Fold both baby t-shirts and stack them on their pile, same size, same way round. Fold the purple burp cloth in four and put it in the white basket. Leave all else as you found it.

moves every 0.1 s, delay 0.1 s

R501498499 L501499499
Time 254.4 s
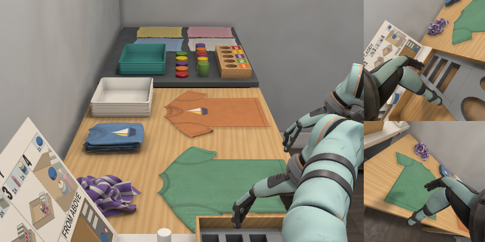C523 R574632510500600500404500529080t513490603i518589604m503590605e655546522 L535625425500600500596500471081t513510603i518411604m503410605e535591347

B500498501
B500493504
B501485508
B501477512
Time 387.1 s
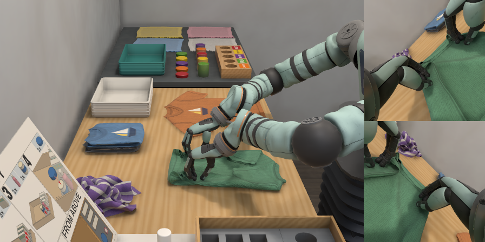C523 R508662563479597488402479494007t512529605i518549605m503549605e575631636 L509661531487598512598514489008t513471604i517451605m503450605e562600455

R502502500499500506500t500497500i500502500m500503500 L499502500501500510500t500503500i500497500m500497500
R501501500i500503500 L500501499500500503500t500504500
R498501500500500499500t500495500 L497501500500500496500
R496501500501500496500t501491500i500504500m500504500 L496501500500500494500t500507501i500496500m500496500
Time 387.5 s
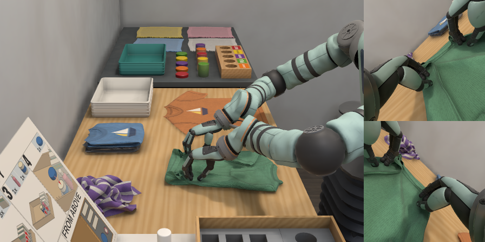C523 R508662563473596488404472494009t512530604i518551605m503552605e577633637 L508662531478597513597523489011t513471604i517448605m503448605e564604455

R496501500501500494500m500503500 L496500500499500495500t499507501i500497500
R496500500500500494500t500488501i500505500m500505500 L496500500499500496500t500510500i500495500m500494500
R496500500500500495500t500489501 L497500500500500496500t499508500i500498500
R497500500500500496500t500486501i500505500m500505500 L498501500500500497500t499511500i500495500m500492500
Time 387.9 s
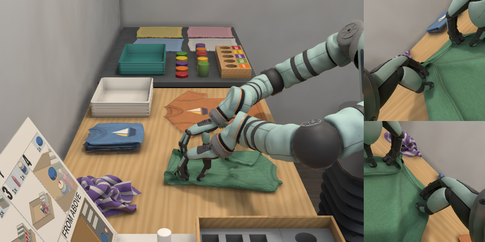C523 R506662563481597488402480494019t513524603i518556605m503556605e575631635 L506662531486598512598516489021t513477604i517444605m503444605e562602456

R498500499500500497500 L498500500499500498500i500497500m500496501
R498501500501500497500t500485501i500505500m500505500 L498500501499500498500t499512500i500494500m500495500e497495506
R498501500501500497500 L498500501500500498500t499511500m500498500
R498501500500500498500t500485500i500505500m500505500 L498500500500500498500t499513500i500494500m500496500
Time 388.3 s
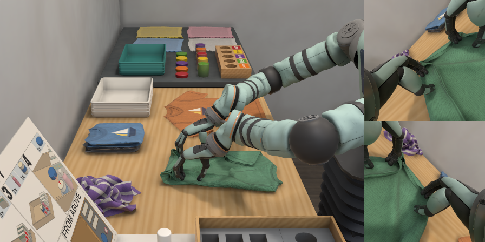C523 R505662563485598489401485494033t513516604i518561605m503561605e573629634 L505662532489599512599512489034t513485604i518439605m503438605e561600458

R498501500500500498500 L498501500500500498500
R498501500500500498500t500486500i500505500m500505500 L498500500t500511500i500495500m500495500
R498501500t500487500i500505500m500505500 L498500500500500499500i500496500m500495500
R498501500500500499500t500488499i500506500m500506500 L498501500t500510500i500495500m500495500
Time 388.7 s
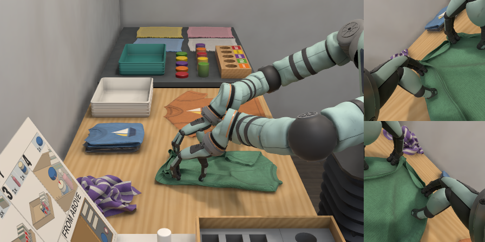C523 R504662563489599489401488494047t513507604i518566605m503566605e572628633 L503662532491599512599510489048t513494604i518433605m503433605e561599459

R498502499500500499500t499489499i500505500m500505500 L499501501500500499500t500508500i500495500m500495500
R498502499500500499500t499491499i500505500m500505500 L499500501499500499500t499508500i500495500m500495500
R498501500t499491499i500505500m500505500 L498500500t500507499i500495500m500495500
R498501500500500499500t499493499i500504500m500504500 L498500500500500499500t500506499i500496500m500495500
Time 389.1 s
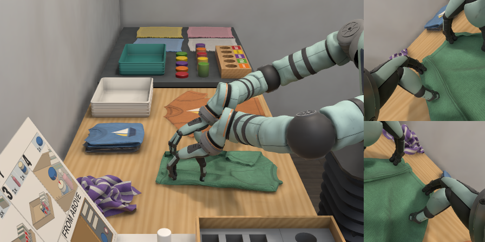C523 R502662563491599489401490494062t513497604i518573605m503573605e571627632 L502662532493599511599508489061t513501604i518427605m503427605e560598460

R498501500i500505500m500505500 L498500501t499506499i500495500m500495500
R498500500i500504500m500504500 L498500501i500496500m500496500
R498500501501500500500t499498500i500504500m500504500 L498499500t499504500i500496500m500496500
R498500500i500504500m500504500 L498499500500500500500i500496500m500496500
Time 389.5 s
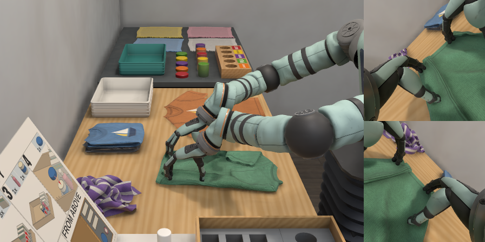C523 R501662563492599489401491494074t513492603i518578605m503578605e570627631 L501662532494599511599507489072t513506603i518422606m503422605e560598461

R498499500500500500500t499500501m500504500 L498500500i500496500m500496500
R497499500t499500501i500504500m500505500 L498500500500500500500t500502500i500496500m500495500
R497500500500500500500t499502501m500503500 L498499501t500502500i500497500m500496500
R498500500500500499500t499502500i500505500m500505500 L498499501500500500500t500502499i500496500m500495500
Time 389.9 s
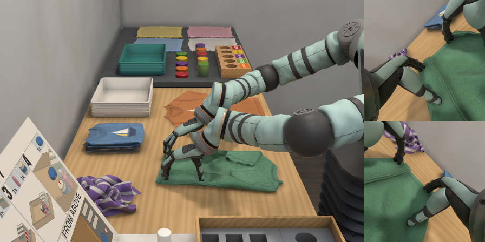C523 R500663563493599489400492494080t513488603i518583605m503583605e569626630 L500662532495599511599506489081t513510603i518417605m503417605e560598461

R498499500t499503501i500503500 L498500500
R497499500t499501500i500504499m500505500 L498499500500500500500t500503499i500496499m500495500
R498499500 L498499500t500502499
R499499500t500502500 L499499501500500500500t500500499
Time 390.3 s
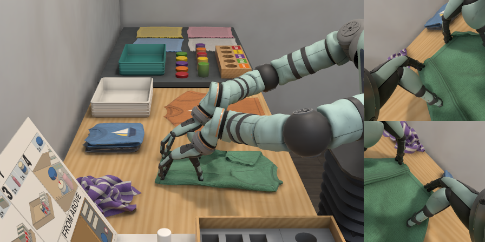C523 R498663562494599489400493494080t512489603i518587605m503588606e569625629 L498662532496599511599506489081t513513602i518413605m503412605e559598462

Lt500498500
Rt501503501 Lt500497501
Rt501503501 Lt500497501
Rt501503501 Lt501496501
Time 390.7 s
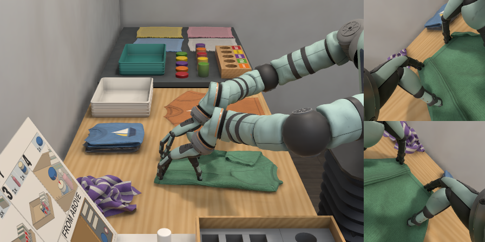C523 R498663562494599489400493494080t512490603i518587605m503589606e569625629 L498662532496599511599506489081t513512602i518411604m503410605e559598463

Rt501504501 Lt501495501
Lt501495501
Lt500496501
Rt500503500 Lt500496501
Lt500495501
Lt500496501
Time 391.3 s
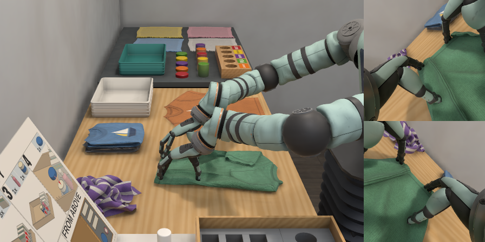C523 R498663562494599489400493494080t513493603i518587605m503589606e569625629 L498662532496599511599505489081t514506603i518411604m503410605e559598463

Lt500497500
Lt500499500
Lt500500499
Lt499500500
hold
hold
hold
Rt500501500
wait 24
R501494500 L501494500
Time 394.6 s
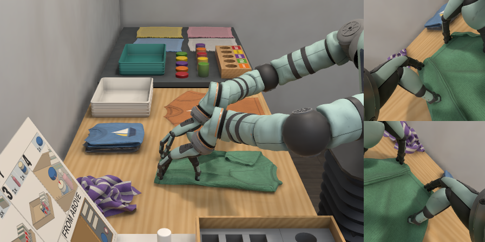C523 R498663562494599489400493494080t513494603i518587605m503589606e569625629 L498662532496599511599505489081t513506603i518411604m503410605e559598463

R501489500 L501488500
R501486500t500498501 L501486500t499501501
R503484501500499500500t499506502i500497501m500498500 L503485500t500495502i500503501m500503500
R509483507501496499500t499509501i500492500m500492499 L512483498499503499500t500491501i500508501m500508500
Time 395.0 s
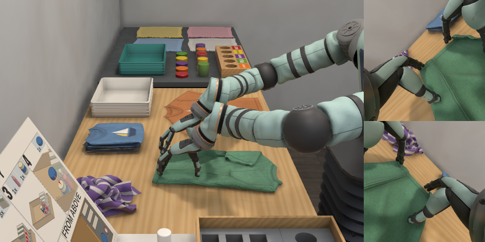C523 R498659563494599489400493494080t513493604i518587605m503589606e568624629 L498658532496599511599506489081t513506604i518411604m503410605e559596462

R516482512502493498500t500506500i500489500m500489499e501489518 L522482497497506498500t500494500i500511501m500512500
R520481515503492497500t500503500m500489500 L527482497497507498500t500497500i500507500m500511500
R520481515503492497500t500502500m500494501 L528482498497507498500t500498500i500504500m500505500
R519481515503492497500t500505500i500498500m500499500 L527482498497507498500t500496500m501500500e505483490
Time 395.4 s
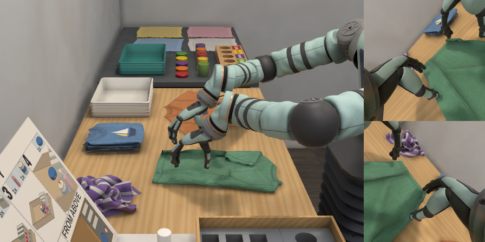C523 R505651568498600492401496484064t513501605i518576605m503578605e569620637 L507651531498600508598503480064t513499605i518422605m503423605e561591457

R519483515503492497500t500513500i500494501m500497500 L527482497497507498500t500487500i500507501m500502500e505483490
R521486514502491499500t500503500i500494500m500495500 L528486496498507498500t500497500i500504500m500505500e507488487
R523490512502491500500t500505500i500490500m500490500 L529492496498508499500t500495500i500508500m500511500e507493488
R524491511502492500500t500503500i500494500m500488500 L530493496498509500500t500498500i500508499m500512500e508494488
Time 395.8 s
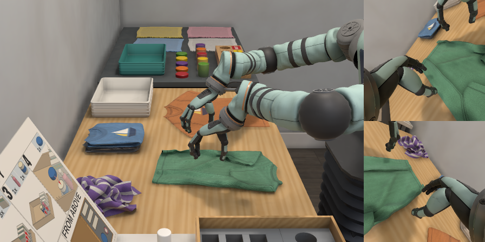C523 R513645574500600495404499471051t513508605i518570605m503573605e572615646 L519645529501600504595501470052t513491605i518427606m503426605e563584452

R524491511502492500500t500503500i500495500m500495500 L530493496498509500500t500494500i500510500m500505500e508494488
R524491511502491500500t500503500i500496500m500495500 L530493496499508500500t500497500i500504500m500505500e508494489
R523492511502491500500t500504500 L529494496499508500500t500497500i500503500
R523492511501492500500 L529493496498509500500t500497500
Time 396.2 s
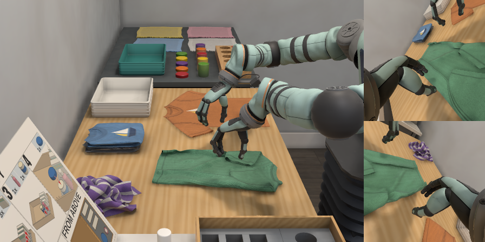C523 R524642579500600499409499459040t513512605i518564605m503565605e577613654 L532643528500600502591501458039t513487605i518436606m504435605e567581446

R522492510501492500500t500502500i500498500 L527493496498508500500t500493499i500507499m500502499
R514495507t501512498i500492499m500495499 L517496498499505500500t501482496i500513497m500506498
Rt500502500i500501500m500499500 L506498499t500499500i500499500m500501500
Ri500502500m500501500 Li500495501m500499501
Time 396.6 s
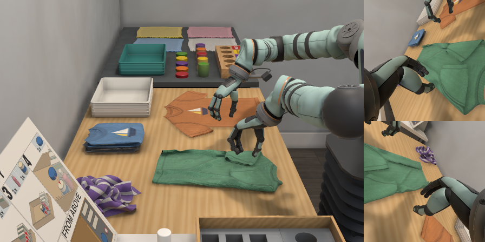C523 R531640583499600500413499451028t513519604i518559605m503561605e582610660 L540641526499600500586500449022t513477603i518445604m504440604e570579442

hold
L501499500
hold
R502497500
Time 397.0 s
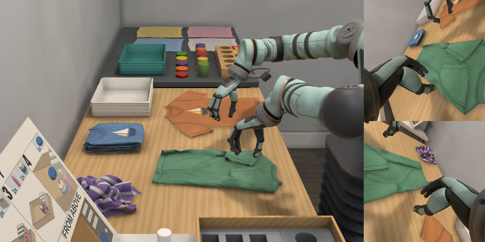C523 R531640583500600500413500451033t513517605i518562605m503563605e582610660 L540641526500600500586500449033t513483605i518438606m504438605e570579442

hold
R501498499
hold
hold
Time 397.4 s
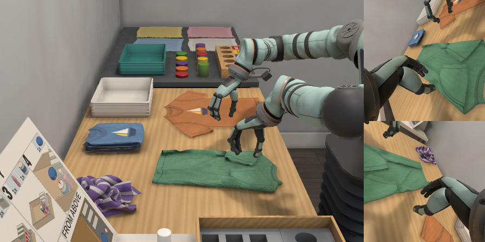C523 R531639582500600500413500451033t513516605i518562605m503563605e582609660 L540641526500600500586500449033t513483605i518438606m504438605e570579442

hold
R490501497500495500500t500503500i500499500 L502501507500508500500t500497500i500502500m500501500
R480504494500490500500t500508499i500496500m500498500 L503504515500516500500t500491498i500506499m500503499
R476506493500488500500t500503500i500499500m500499500 L502506517500518500500t500496500i500502500m500501500
R475506494500488501500t500499500m500498500 L502506516500518500500t500501500m500502500
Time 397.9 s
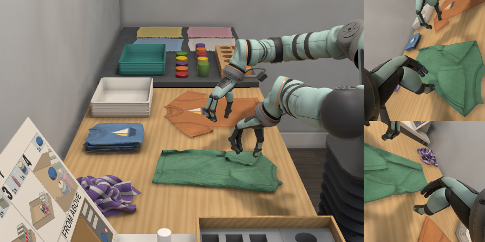C523 R526640581500600500417500445030t513519605i518561605m503563605e580611658 L541642529500600500580500439029t513481604i518440605m504439605e569580443

R476505494500489501500i500501500 L503505516501518500500i500499500
R477504493500489501500 L503505517501518501500t500502500m500501500
R477505493500489501500 L503505517500518501500
R476505493500489500500 L503505517500518500500
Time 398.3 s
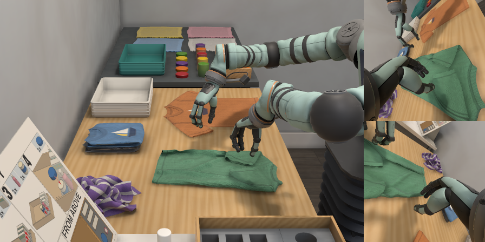C523 R515644578500600500428500431029t513518605i518561605m503561605e576613652 L541645537500600500560500420028t513481604i518441605m504440605e567583447

R476505493500489500500 L503505517500518500500
R477505493500489501500 L503506516500518500500
R481507493499488501500 L502507514501518500500
R484508492499487502500 L501508512501517500500
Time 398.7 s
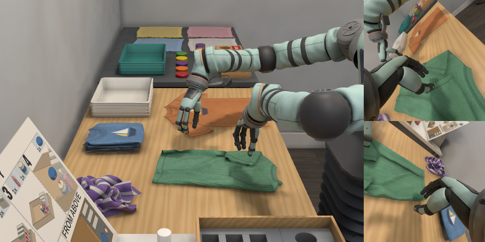C523 R504647575501600500441500420030t513518605i518561605m503561605e570614643 L542648544500600500536500407028t513481604i518441605m504440605e563585453

R485509492499487502500 L501509511501517500500e494507512
R485509492499487501500 L501509511501517501500
R485509492498487501500 L501509511501517501500
R485510492498487502500 L501509511501517500500
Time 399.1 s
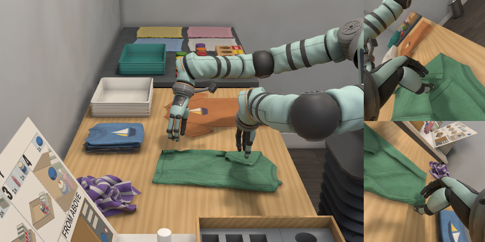C523 R496651572500600498458498409030t513518605i518561605m503561605e566615634 L542653550500600501511501401028t513481604i518441605m504440605e560588458

R484509492499487502500 L501509511501517500500
R486509493499488501500 L501508510501516501500
R493508495499493501500 L502508506501510501500
R500508498 L502506502501504500500
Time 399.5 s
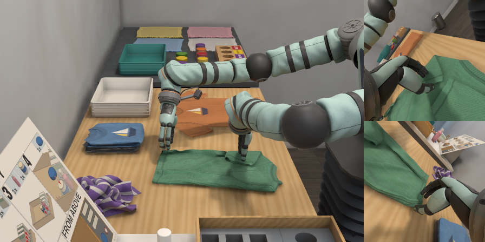C523 R489656569500600495477495403030t513518605i518561605m503561605e561613619 L542657554500600502485502401028t513481604i518441605m504440605e558595464

R502507501 L502506500
R502506501 L501506500
R502505500 L501505500
R502504500 L501504500
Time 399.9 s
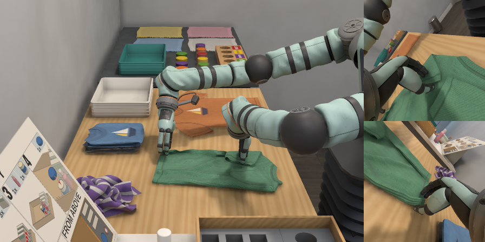C523 R488660568499600494478494403030t513518605i518561605m503561605e561614617 L542661555501600503482503402028t513481604i518441605m504440605e559599465

R502503500 L501503499
R502502500 L501503499
R502501500
L501500500
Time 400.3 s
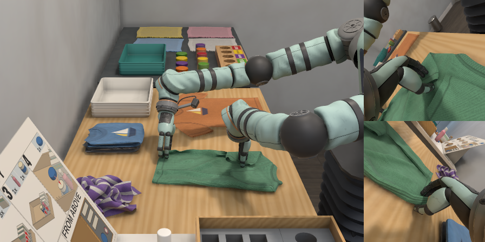C523 R488662568499600494478494403030t513518605i518561605m503561605e561615616 L542663555501600503482503402028t513481604i518440605m504440605e559600465

hold
hold
Rt500502500i500498500m500498500 L501500501t500498500i500502500m500502500
Rt501509498i500494499 Lt501491498i500505499m500503499
Rt502522494i500487497m500493498 L501500502t502478494i499513497m500507498
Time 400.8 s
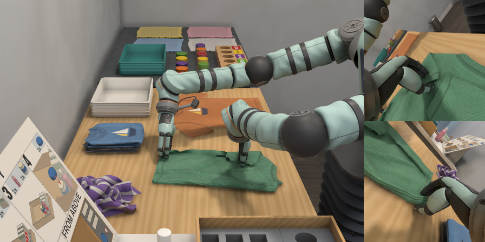C523 R488663568499600495478494403028t513519605i518560605m503560605e561615616 L542663555501600503482503402026t513480604i518442605m504442605e559600465

Rt503532487i499480493m501489496 L501500502t503468486i499520493m500510496
Rt503529486i499481492m501488496 L502499502t503472487i499519493m500510497
Rt502519490i499486494m500491497 L502498502i500515494m500508498
R502497501i500485494 L502498502m500506499
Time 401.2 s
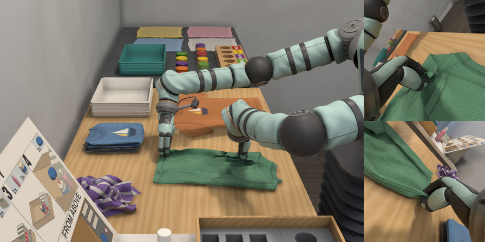C523 R488663568499600495478494403000t514539599i517549603m504550602e561615616 L543663556501600503482503402000t513462600i516450603m504451602e559600466

Rt503518491i500484494m500494499 L502498502t503481490i500517493m500506499
R502498500t503519490i500483493 L502499502t503480489i498518492m500507498
Rt503520489i499482492m501493498 L501499502t503479489i498519492
Ri501481491m500492497 L501499502t503479488m501507497
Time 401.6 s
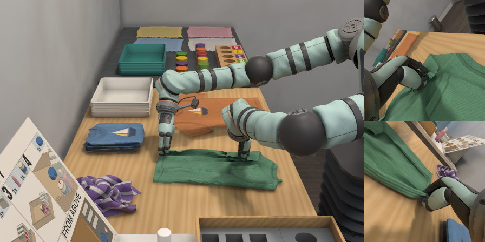C523 R488663568499600494478494403000t512540600i515549604m503548603e561615616 L543663557501600503482503402000t514461600i522452603m503453603e558600466

Rt504521488i501480491 L502498502t503478488i495518492m501508497
L502499502i498520491
Rm501492497 L501499502t505477487i499520490m501509496
Rt504522487i499480490 L501499502t505476486i498521490m501510496
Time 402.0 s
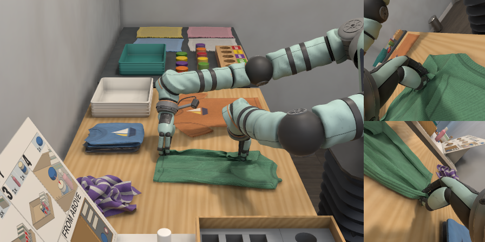C523 R488663568499600495478494403000t513540600i518548604m503547603e561615616 L543663558501600503482503402000t512461601i519452605m503453604e558600467

Rm501491496
L501499500
Ri499480490 Li498522489m500510495
Lt505475485
hold
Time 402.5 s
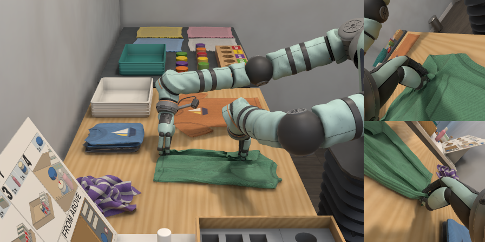C523 R488663568499600494478494403000t512540600i517548604m502547603e561615616 L543662558501600503482503402000t512461601i518452605m503453604e558600468

Rt505522487i499479490 Lm502510495
hold
Rt505523487
R502497500t504523486m502491496 L501499499m500511495
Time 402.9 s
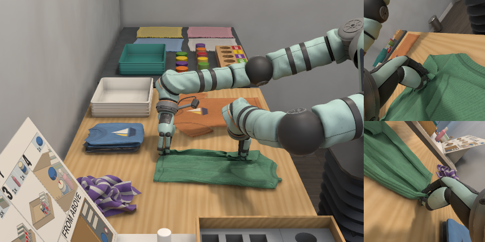C523 R488663568499600494478494403000t513540601i518547604m502546604e561615616 L543663558501600503482503402000t512461601i519453605m504454604e558600468

R502496499 L501496498
R502495499 L500493496
R502494498m500490495 L499491495t505474485
R502494498m500490495 L500490495
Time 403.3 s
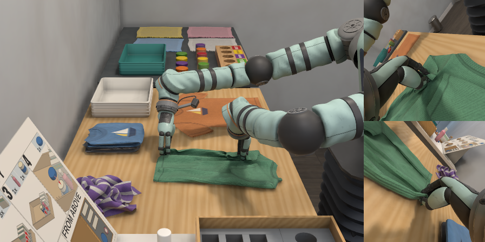C523 R488662568499600494478494403000t513540601i519547605m504547604e561615616 L543661557501600503482503402000t512461602i519453605m502454604e558599467

R502494498 L499490495i498522488
R502494498t504524485i497479489 L498490494t505474484
R502494497 L498489493i498523488m502511494
R502494497 L499489494
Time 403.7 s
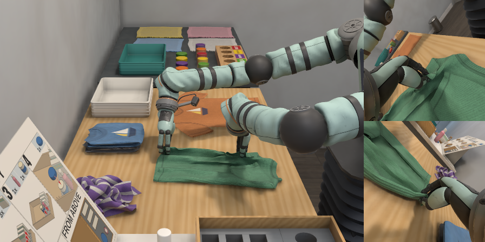C523 R488660567499600494478494403000t513540601i519547605m503546604e560614616 L542658555501600503482503402000t511461602i518452605m502454605e558597464

L500493496
R502497500
hold
hold
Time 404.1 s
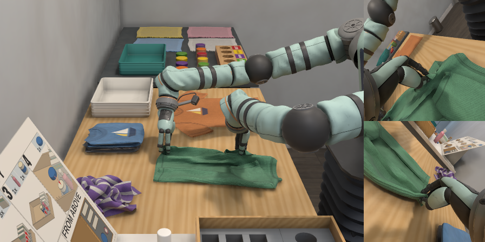C523 R488659566499600495478494403000t513540601i519547605m503546604e560614616 L541655553501600503482503402000t511461602i518452605m501454604e559596463

L502503503
L503507506e497503507
L504508507
L503508507
